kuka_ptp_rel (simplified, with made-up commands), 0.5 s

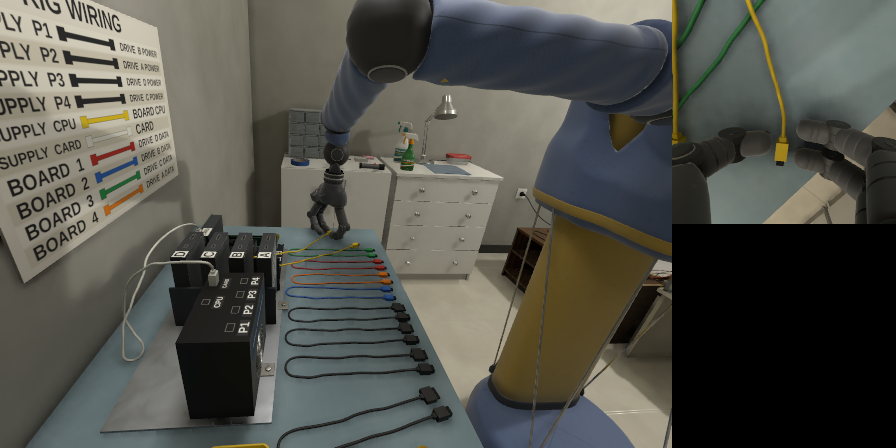R joints 109 79 92 102 72 -3 -131, -246 -842 801, 3 -4 -100, -76 -65 0, 22, tips 0 -23 158, 15 21 160, -15 21 158. Torso joints 685. Base. Camera 622 -898 1231, -91 9 -41, 6 100 7

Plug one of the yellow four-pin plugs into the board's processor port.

PTP_REL {A1 -0.06, A2 -0.08, A3 -0.18, A4 0.05, A5 0.23, A6 0.05, A7 0.01}
GRIP(24.3)
SET_thumb({thumb_x 0.0, thumb_y -0.4, thumb_z 1.4})
SET_middle({middle_x 0.0, middle_y 0.7, middle_z 1.7})
